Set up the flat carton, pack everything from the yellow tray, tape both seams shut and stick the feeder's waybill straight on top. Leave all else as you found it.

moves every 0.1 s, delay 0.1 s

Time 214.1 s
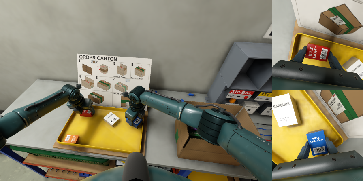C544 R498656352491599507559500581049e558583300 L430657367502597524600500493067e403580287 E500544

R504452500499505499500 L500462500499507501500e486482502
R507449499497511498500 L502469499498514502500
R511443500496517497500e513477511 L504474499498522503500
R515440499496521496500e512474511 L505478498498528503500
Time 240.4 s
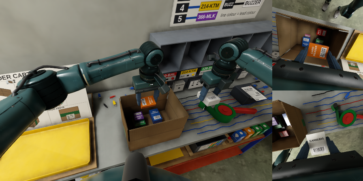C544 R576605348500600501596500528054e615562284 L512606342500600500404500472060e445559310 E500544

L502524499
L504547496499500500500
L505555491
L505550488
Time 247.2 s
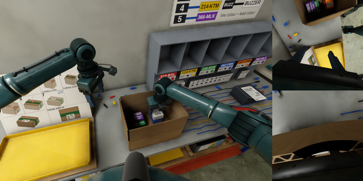C544 R527649360497599513596500528054e578583297 L460606347501600500476500403074e405564297 E500544

R500506500
R500500500
hold
R500500500
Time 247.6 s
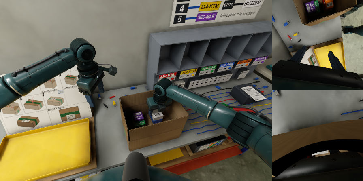C544 R528650360497599513596500528054e578583297 L460606347501600500476500403074e405564297 E500544

hold
hold
hold
R500500500500500500513 L500500500500486500500
L500500500500473500500
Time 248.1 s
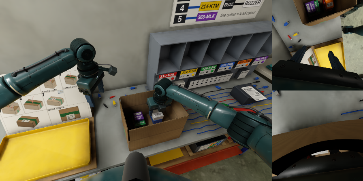C544 R528650360496599513596500528054e578583297 L460606347501600500478500402074e405564297 E500544

R499496500 L500500500500467500500
R498489498499500500500 L500500500500467500500
R494477493495500499500 L500500500499467500500
R490465488491500497500 L500500500499467500500
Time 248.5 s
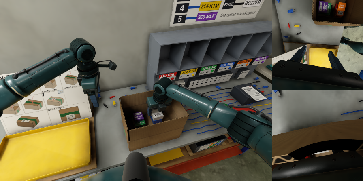C544 R527648360496599512596500528067e578582297 L460605347501600501519500402074e405566297 E500544

R490451489491500497500 L500500500500467500500
R493443491493500498500 L500500500500467501500e499498500
R497438496 L500500499499467501500e498493502
R502440498498501500500 L500500500500467500500
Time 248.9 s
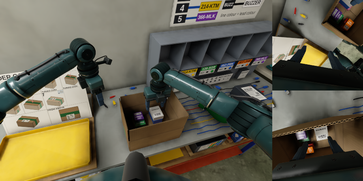C544 R523626355500600501596500528067e578573303 L460606346500600500567500426074e406566297 E500544

R515451494499506500500 L500500500500467500500
R530466487500512500500e531487495 L500500500500467500500
R546481480500518500500e547487485 L501500500500467500500e501501501
R551490478500520500500e550492479 L501500500500466500500e498494501
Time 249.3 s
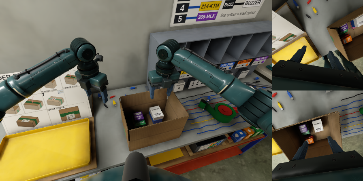C544 R532607352500600501599500516067e590567301 L460605346500600500594500466074e406567297 E500544

R535497485499514500500 L500500500500466500500
R513500494 L499500501500467500500
R501501499 L500500501500467500500
L500500500500467500500
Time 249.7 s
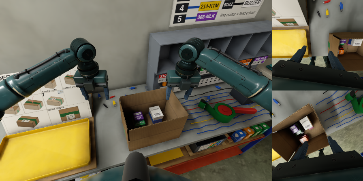C544 R543605347499600500600501500067e598566297 L460605347500600500599500515074e406567297 E500544

L501500499500467500500e498497500
L500500500500467500500e496492501
L499500501500466500500
L500501500500469499500
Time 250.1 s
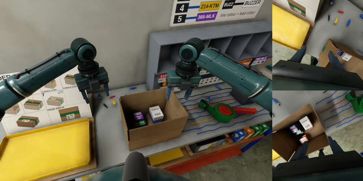C544 R543605347500600500600500500067e598566297 L460605347500600500580500559074e406566297 E500544

L501500500500480499500
L500500500
hold
hold
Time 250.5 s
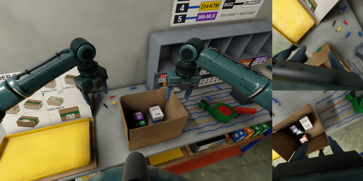C544 R543605347500600500600500500067e598566297 L460605347501600500564499577074e406567297 E500544

R501499500500491500540 L504501496497495491496
R503500501500481500540 L509503491495489481500
R503507501500480500539 L511503489495485475500
R502514500500485500500 L511502490495485475500e481515477
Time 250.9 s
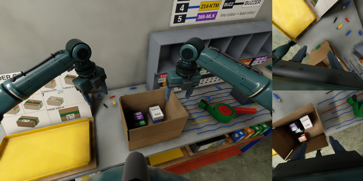C544 R544605347500600500598500517084e599566297 L462606344518598497555492583070e402571292 E500544

R501512500500492500500 L510502491494486475500
R501505500500497500500 L510501491495486476500
R500500500 L510501491495485476500
L510500491494485475500
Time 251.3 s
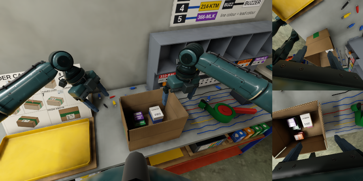C544 R545609347500600500596500528110e599567296 L466607341548587497534484592070e396576284 E500544

L509500492494486475500
L508500493495486476500
L508499493495486476500
L508499492495485475500
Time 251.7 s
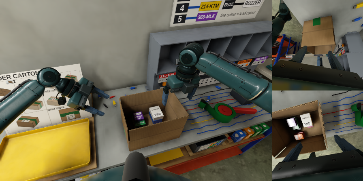C544 R545609347500600500596500528110e599567296 L470607337578562506505484599070e391586267 E500544

L507499493495485475500
L506500494495486476500
L507506495495488479500
L508516496496490483500
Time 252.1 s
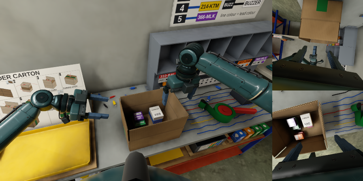C544 R545609347500600500596500528110e599567296 L473607335592535519482492598070e391593256 E500544

L509534500498494490500
L511547502
L508535501500500499500
L504514500
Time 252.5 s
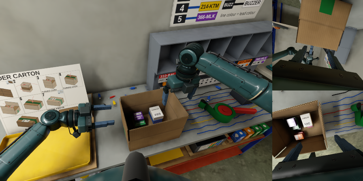C544 R545609347500600500596500528110e599567296 L477619334594521527472500596070e400602249 E500544

hold
hold
R498512499500501500500 L502500503
R495524499 L505500505500501500500
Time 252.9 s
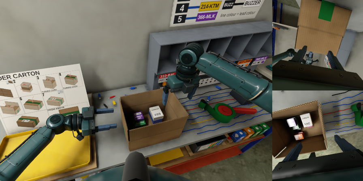C544 R545609347500600500596500528110e599567296 L478623334594520527473500596070e402603249 E500544

R493529498 L510500505
R493527498 L513499504
R490519497 L515499504
R488509497 L516500504499500502500
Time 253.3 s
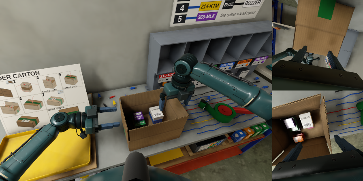C544 R542621346500600500596500527110e596572295 L482623336594520526473500596070e405604252 E500544

R487503496 L515500504498501508500
R488501496 L512500504497500513500
L506500502497500510500
R497500499 L502500500
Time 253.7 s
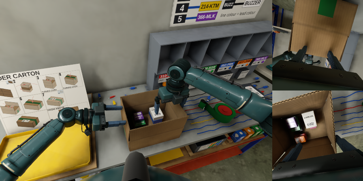C544 R537622345500600500596500527110e594573296 L487623338592530525474500596070e403602257 E500544

hold
hold
R495500499 L508501501498501510500
R492501498 L514503503495501521500
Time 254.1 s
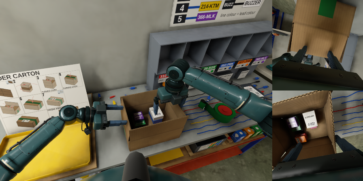C544 R537622345500600500596500527110e594573296 L488623338591534525474500596070e403601258 E500544

R490502497 L516504504494500525500
R490503497 L516507504493500524500
R488504497 L517509504495500518500
R487505497 L517512505497500512500
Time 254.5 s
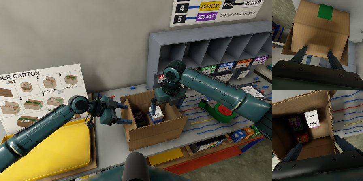C544 R533623344500600500596500526110e591575297 L494625340573565520473500596070e405594274 E500544

R487506496 L517516504
R487507496 L515518503
R487509496 L512521502499501500500
R487510497 L510522502e510504502
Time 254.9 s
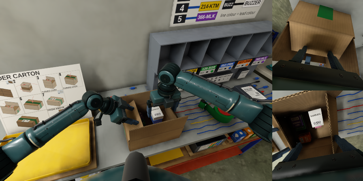C544 R529625343500600500596499527110e589576297 L500630341568570520473499596070e410595277 E500544

R487512497 L506521501
R487515497e492504501 L504517500
R488518497500500501500 L502510499
R490521497 L501505499
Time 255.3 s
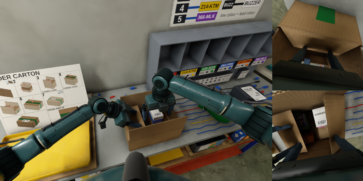C544 R524631341501600500596499526110e585578298 L503638342568571519473500596070e414597278 E500544

R492523498
R494522499
R497515499
hold
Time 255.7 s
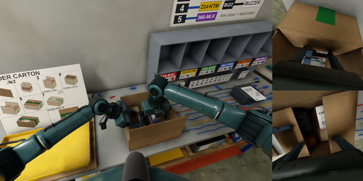C544 R521640341501600500596499526110e582581297 L503638342568571519473500596070e414597277 E500544

hold
L499501500500500500500
L499500500500500500474
L497493499501500497500
